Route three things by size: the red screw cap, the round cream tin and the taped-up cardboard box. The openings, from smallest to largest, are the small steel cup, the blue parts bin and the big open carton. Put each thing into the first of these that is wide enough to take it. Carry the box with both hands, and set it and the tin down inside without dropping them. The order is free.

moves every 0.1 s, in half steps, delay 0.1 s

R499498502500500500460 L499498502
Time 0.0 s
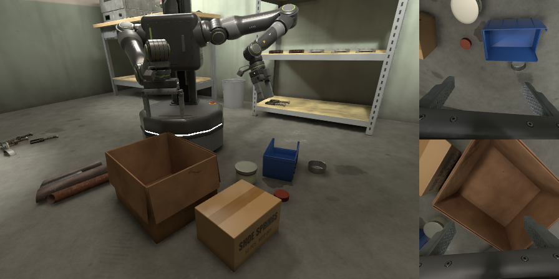C523 R460557441500600500401500510110e432525504 L566559501527590466559512579110e600472559

R489502501498504499460 L498506501500504500500
R477508500495508496460 L490522497501510502500
R463516500493514496500 L485538494503514505500
R450520500493518496460 L478552491503518505500
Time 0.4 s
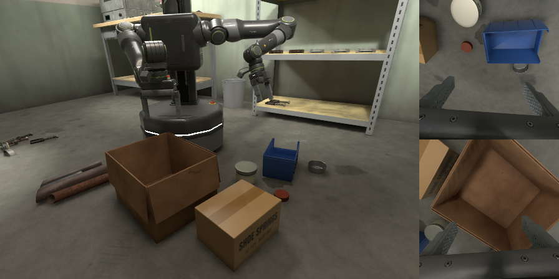C523 R457559441501600498401502514096e431528505 L565562500524591466563512577110e602484565

R443522502492520493467 L472558490503520503500
R437524509489522495500 L467566486504522501500
R429528515488526497500 L459574482506524500500
R422532523488530497500 L454582478506526500500
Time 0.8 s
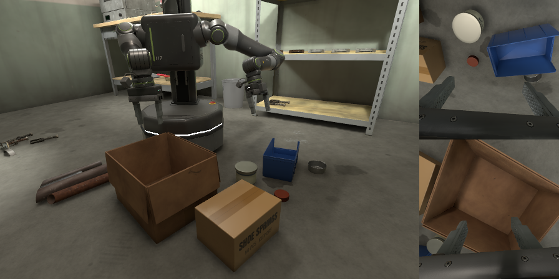C523 R444564442504599490405507530070e426538510 L559576497517592466574511566110e593522576

R416534532490532499500 L451584475505526497500
R416534538493532502500 L451586475506524495500
R418536545494532505500 L451586475504524495500
R421540550498532506500 L455586475504522495500
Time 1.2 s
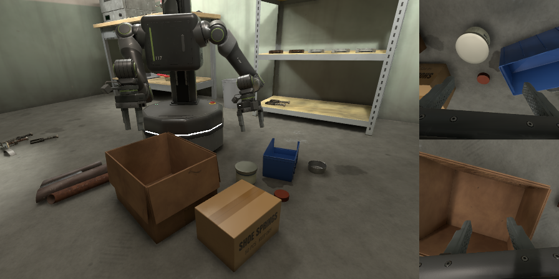C523 R425572449501598482415510551056e419551521 L548595492512594468585507552110e567554578

R424544553502532507500 L460588474502522494500
R433550551504530509500 L465586475502520494500
R445554546505526510500 L473582478502518494500
R458548536506520508500 L480568482501514496500
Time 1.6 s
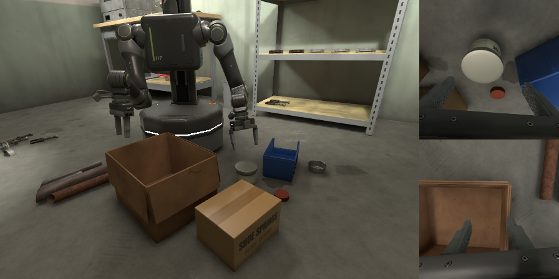C523 R410582460491598484429505570056e414560533 L540615486511594468593502537110e546566576

R472536523507512506500 L486546490501508498500
R486520513503506503500 L493524494499504498500
R496506505
R499500502500500500500
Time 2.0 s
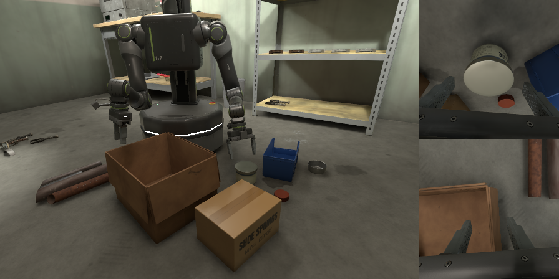C523 R405589464487598488435500576056e412563538 L537624484511594468595500532110e538569574

hold
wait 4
L502496501
hold
L500498500
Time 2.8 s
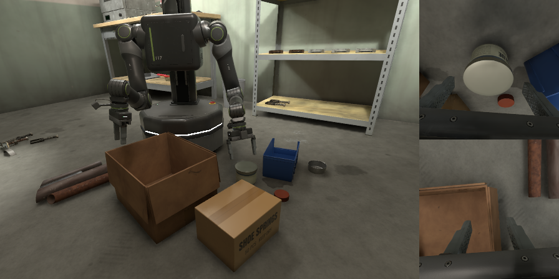C523 R405589465487598488435500576056e412563538 L538624484511594468595500532110e538569574

hold
R500502500 L500502500
R498514499 L501514498500502500500
R496528499 L501526496500506500500
R495540496 L502536494500506500500
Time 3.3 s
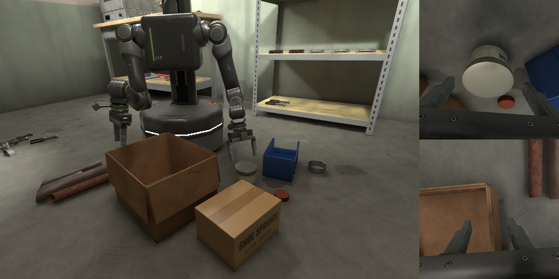C523 R405591464487598488435500576056e412563538 L538626484511594468595500531110e538569574

R493546496 L504542493500506500500
R491548495 L505542489500506500500
R493546496 L504532485500506500500
R495538496 L504518480
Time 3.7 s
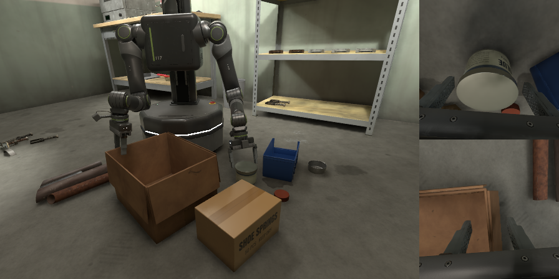C523 R403602463487598489435500576056e410564540 L539636481509594467597500526110e537569571

R497528497500500500460 L506506479
R498514499500500500460 L507502477498500499500
R498502499498500499460 L506500481
L503498488
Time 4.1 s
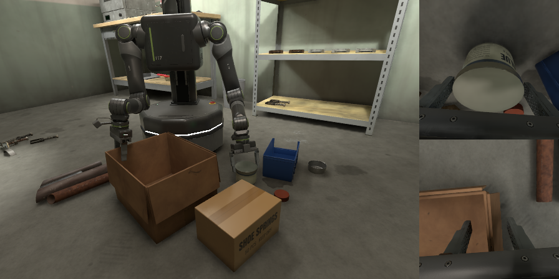C523 R403607463487598489435500576056e409565541 L540638477509594467597500525110e538570566

R500498500500500500500
R500498500500500500460
R500498500500500500468 L500498500500500500460
L500498500500500500460
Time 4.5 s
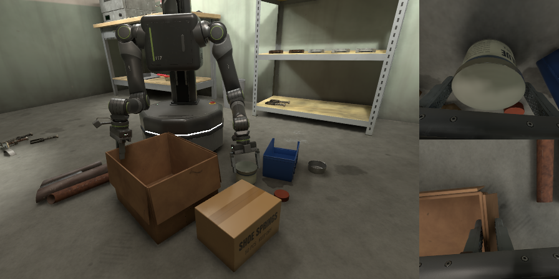C523 R402607462487598488435500576018e409565541 L540638476509594467597500525110e538570565

L500498500500500500460
hold
L499498502500500500460
L499498502500500500490
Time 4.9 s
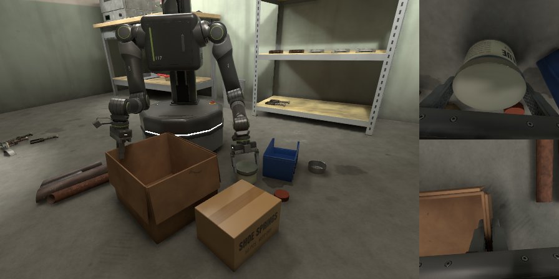C523 R402607462486598489435500576008e409565541 L540638476509594467597500525103e538570565

L500498500500500500490
L500498500500500500490
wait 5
R485498487498494501500 L500480500500498500500
R467496472495488503500 L500458500500494500500
R448496456492482506500 L502428499498492499500
R439496445487478509500 L506404502498490499500
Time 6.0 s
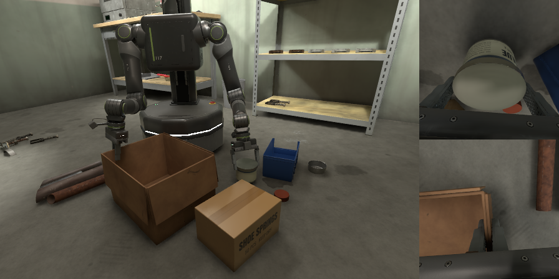C523 R399607460486598487431499573008e405564538 L541634476509594468596500527103e539569565

R435496437486476511500 L515392504498488501500
R437496436487474509500 L527394506499486502500
R441496437485474508500 L549404512500486500500
R443496438485474508500 L565414519498484499500
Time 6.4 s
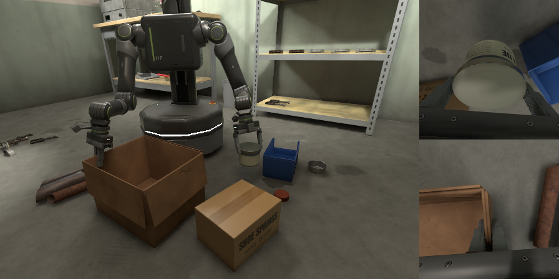C523 R384606445483596476418500557009e394561531 L545610477512594468593501537103e548566567

R446494436485474508500 L581432528499484498500
R448496437485474508500 L591448531501484498500
R449496437484476506500 L598468535501482498500
R451496438484474504500 L600486535501482498500
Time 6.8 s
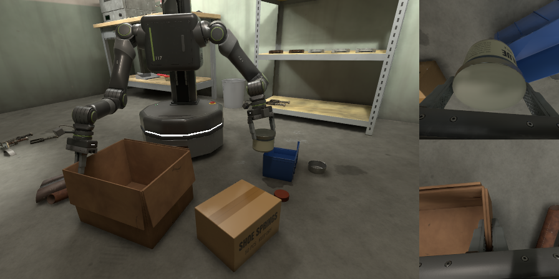C523 R372606431484592464409500541009e385556524 L563598483516594470588501548103e571552569

R456494437484474504500 L594508536501484498500
R458496438484474504500 L582522534501486498500
R462496439484476504500 L559524527501490498500
R465496442485476502500 L537518517498494499500
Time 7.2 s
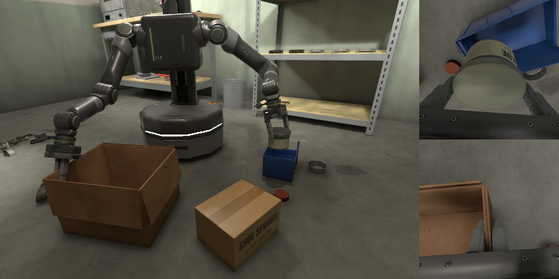C523 R362606417489587452403500522009e378548516 L583601491520594473581500558103e585536576

R472496454487480500500 L517508507
R480496469489486501500
R491496487
R499496498
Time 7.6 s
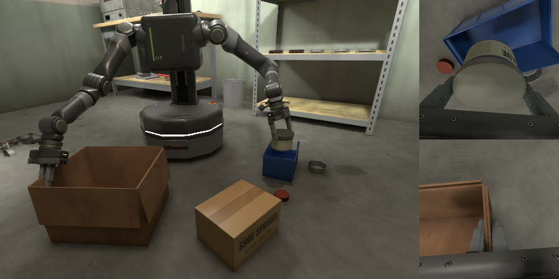C523 R357605408494583445401499510008e375536506 L586603492520594472580500559103e586534578

L499494502
hold
hold
hold
R501496502
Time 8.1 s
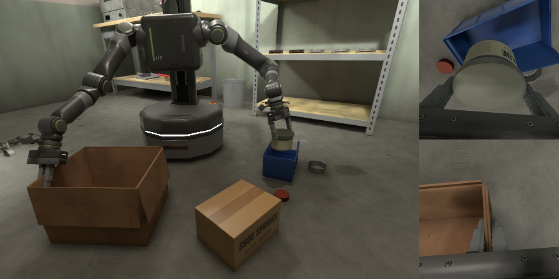C523 R357605408494583445401499510008e375535505 L586603492520594472580500559103e586534578

hold
R501496504
R501496504
hold
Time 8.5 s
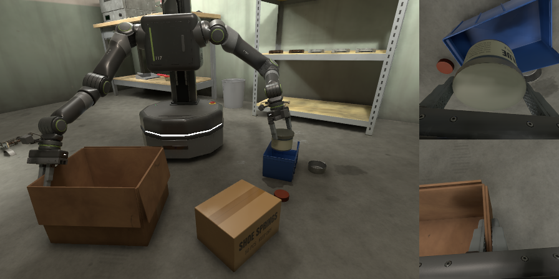C523 R357605408494583444400499510008e375536506 L586603492520594472580500559103e586534578

hold
R502496501501500498540 L506504508500498500500
R501494502501500498540 L512516516
R503482511501500498540 L511542518500498500500
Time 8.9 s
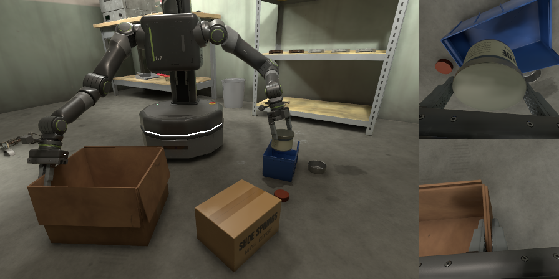C523 R357605408494583445400499510008e375536506 L587605493520594473580500560103e586534578

R502466521501500498540 L508566515500496500500
R503444534502500499540 L506578514500496500500
R508430546505498497521 L504576514500496500500
R518420551507500498500 L503570511
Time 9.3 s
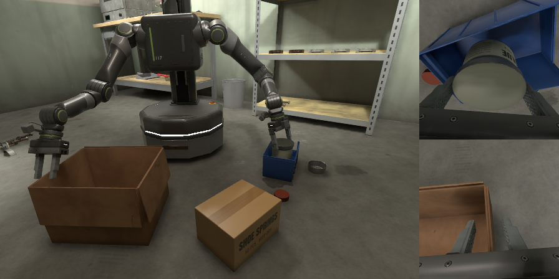C523 R358596413494584446400499510051e372544514 L589620496521594473578500562103e579542580

R529418550509500498500 L503564511501498498500
R548420543511500499500 L504548509
R566426532513500500500 L504530507500498500500
R580436517511500497500 L505520506
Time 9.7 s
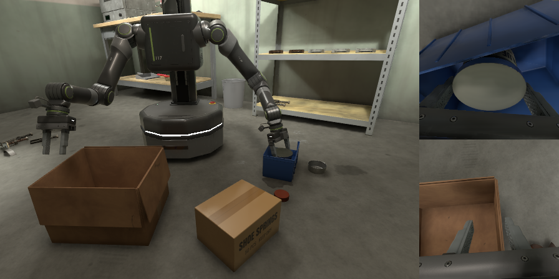C523 R366578423495587451400499510050e371549521 L590634499522594474578500563103e571551579

R591446503511500497500 L503518503498498499510
R591454495509500496500 L501510502
R586460492505500497500
R567472490502498499500
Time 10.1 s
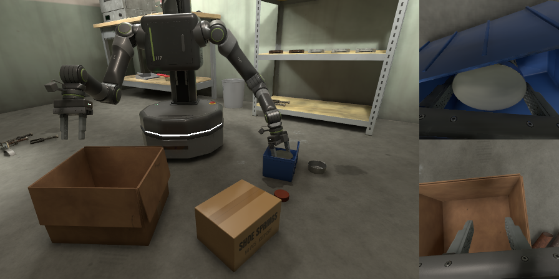C523 R385567424496590457401501510050e383547515 L591637499522594473577500564104e569552578

R546480492502498499500
R521492498
hold
hold
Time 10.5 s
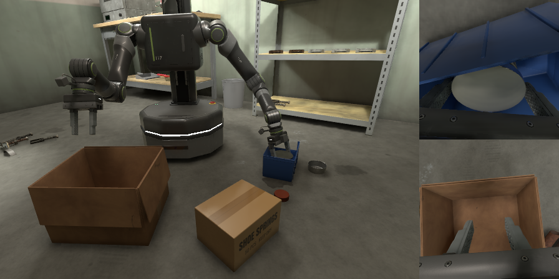C523 R394564423497591459400501509050e390545511 L590637499522594473577500564110e569552578

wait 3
R498498499
R496498499
hold
hold
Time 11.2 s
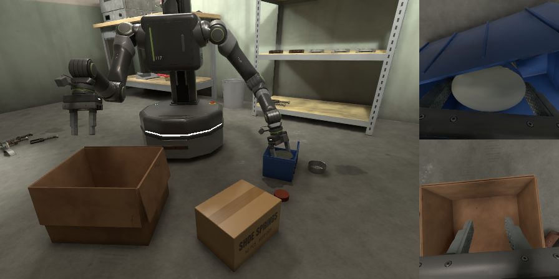C523 R394564422497591459400501509050e390545511 L590637499522594473577500564110e569552578

hold
R516496501501500498464 L498482501
R535494502501500496500 L496462505502502501500
R558490500502498494500 L493440508
R577488499504498493500 L490422505500504500474
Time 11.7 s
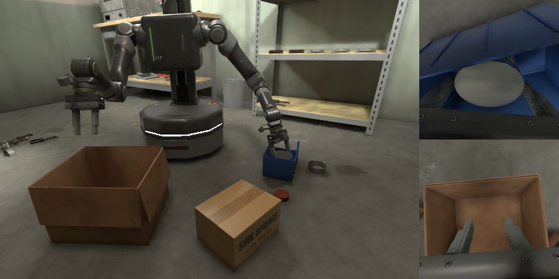C523 R397563422498591459400502509050e392545510 L590633500522594474577500564110e571551580

R592486500504498493500 L484414489500506500500
R596486499504496493500 L478414469502506499500
R598486499504496493500 L474426447502508499500
R598486499504498493500 L473438430500510500500
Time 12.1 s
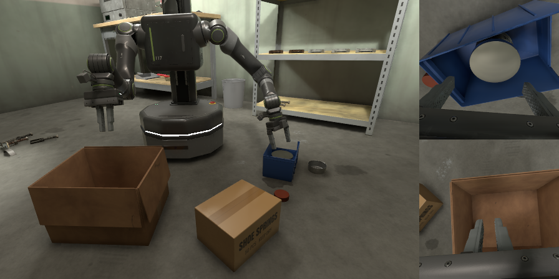C523 R416561422504592462401507507014e405542508 L587616497521594474579499561110e579542581

R600484500504498493500 L472452417498510499500
R599484502504498493500 L474462411498510499500
R599484504505498491500 L473470407500512500500
R595484503504496493500 L473472407498512499500
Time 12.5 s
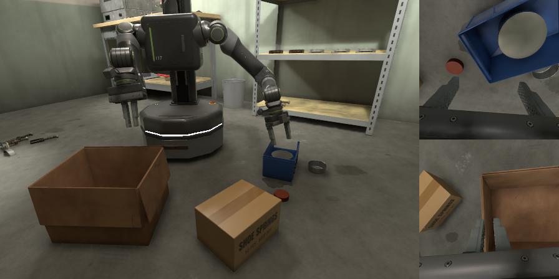C523 R439558422509593466401512506014e418536506 L581605480519594472584499555087e579545567

R591484503504496493500 L473474407498510499500
R582486505502498492500 L473478407498510501500
R561490505 L474480411499510502500
R538492505501498498500 L477482421500508500500
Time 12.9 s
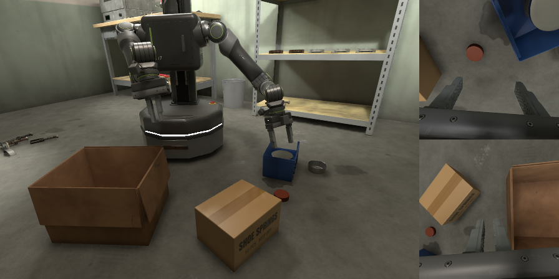C523 R459555422515594469402517504014e427529504 L575600459516594470588500547084e571550548

R516494503502500499500 L482484441498506499500
R504496501501500498500 L488488463498504499500
L494494484
L499496496
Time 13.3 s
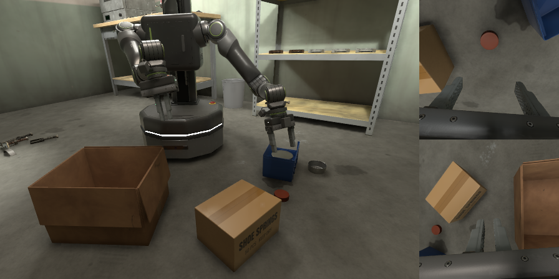C523 R464554423516594470402518504014e430527504 L571597445515594469590500543084e565550535

hold
hold
hold
R499506502e499504498 L499504502e499508498
R499518502e499516498 L500516500e499520498
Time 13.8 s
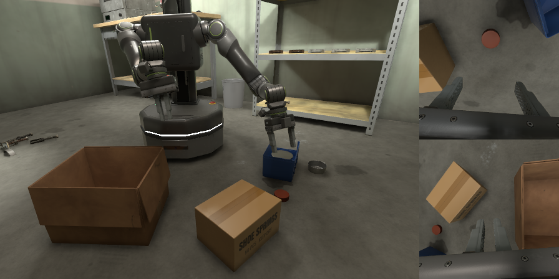C523 R464554423516594469402518504014e430527504 L571597445515594469590500543084e565550535

R499530502e499528498 L500530500e499532498
R500540500e499536498 L500540500e496540499
R500548500e500542500 L499550502500502500500e494544498
R498548501e500542500 L499548502e496544499
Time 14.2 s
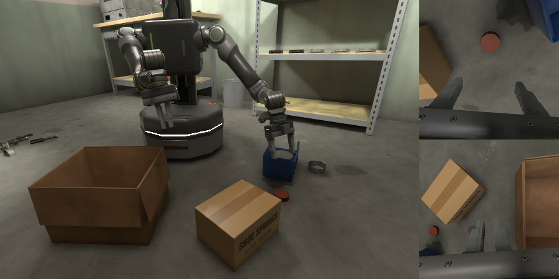C523 R464563423516594470402518504014e430533504 L571605445515594469591500543084e565556534

R498540501e500540500 L500540500e496542499
R499536502e499536498 L500536500e499540498
R499534502e499536498 L498534501e499540498
R499536502e499536498 L498534501e499540498
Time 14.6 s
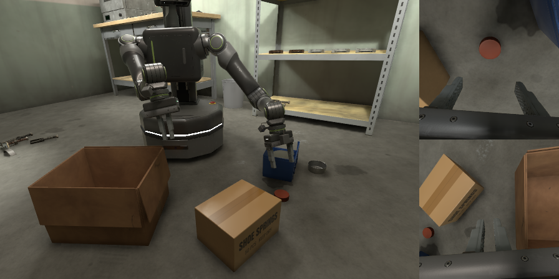C523 R464572423516594470402518504014e430542504 L571615445514594469591500542084e564566535

R500536500e499536498 L500536500e499540498
R500536500e499536498 L500536500e499540498
R499538502e499538498 L500538500e499542498
R499538502e499538498 L500536500e499542498
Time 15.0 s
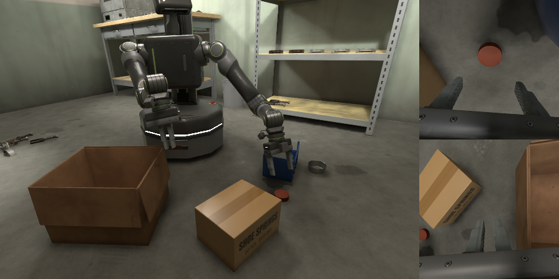C523 R464581423516594470402518504014e430551504 L571624445514594469591500542084e564574535

R499538502e499538498 L500536500e499542498
R499536502e499538498 L500536500e498542499
R498532501e499536498 L499532502e501540498
R500522500e499528496 L499520502e502532499
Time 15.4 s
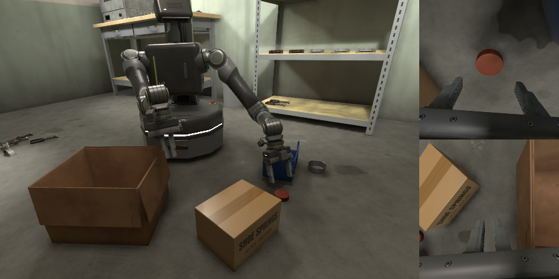C523 R464589423516594470402518504014e430560504 L571632445514594469591500542084e565583534

R500508500e499514496 L500506500e501518498
hold
hold
hold
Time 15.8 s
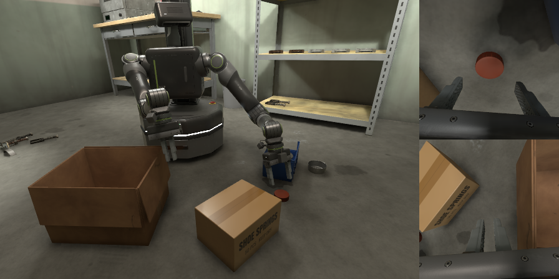C523 R464592423516594469402518504014e430564504 L571634445514594469591500542084e565588534

hold
L501512498
L504528495
L504540493500498500500
L503546490
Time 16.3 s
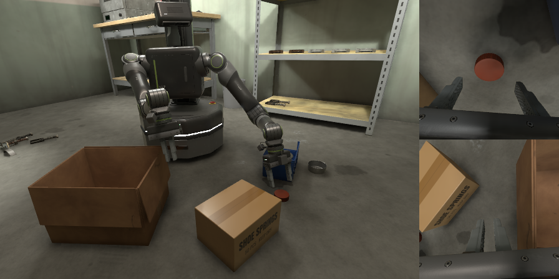C523 R464592423516594469402518504014e430564504 L571637444514594469591500542084e564588534

L502542492
L501534496
L501524498
L501518498
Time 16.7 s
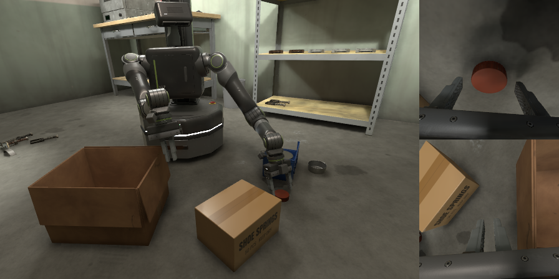C523 R464592423516594470402518504014e430564504 L572647443514594470590500543084e560590532

L500510500
hold
hold
L500496500500500500460
